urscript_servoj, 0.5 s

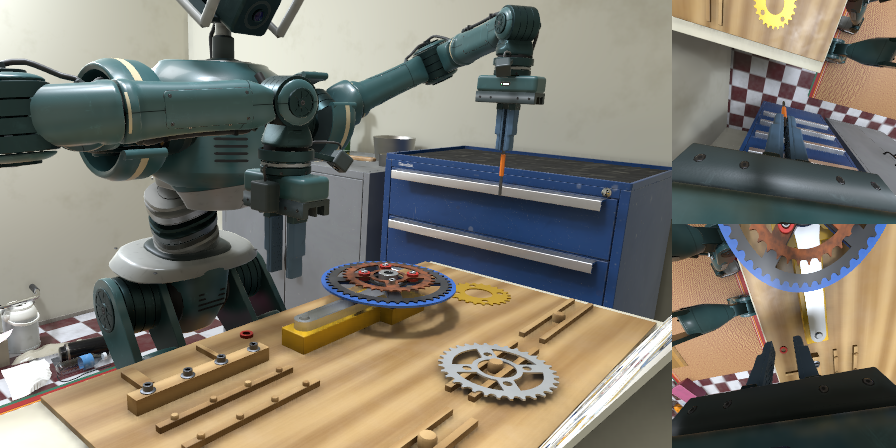R joints 95 47 -87 125 -84 94 -12, 358 -157 95, 0 0 -100, 100 -1 0, 27. L joints 144 62 -126 101 116 -99 125, 408 346 233, 0 0 -100, -100 -3 0, 4. Torso joints 317. Base. Camera 875 -647 321, -64 73 -23, 75 67 4
servoj([1.6521, 0.8281, -1.5127, 2.1766, -1.4615, 1.6399, -0.2106]) # right
rq_move(193) # right
servoj([2.5216, 1.0788, -2.2016, 1.7694, 2.0163, -1.7293, 2.1848]) # left
rq_move(246) # left
set_torso([0.317])
set_base([0.000, 0.000, 0.0000])

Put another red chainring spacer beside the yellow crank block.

servoj([1.6524, 0.4588, -1.5446, 1.9289, -1.4849, 1.6053, -0.0912]) # right
servoj([2.5205, 1.0803, -2.2022, 1.7710, 2.0156, -1.7272, 2.1851]) # left
rq_move(254) # left
set_torso([0.318])
set_base([0.000, 0.000, 0.0001])
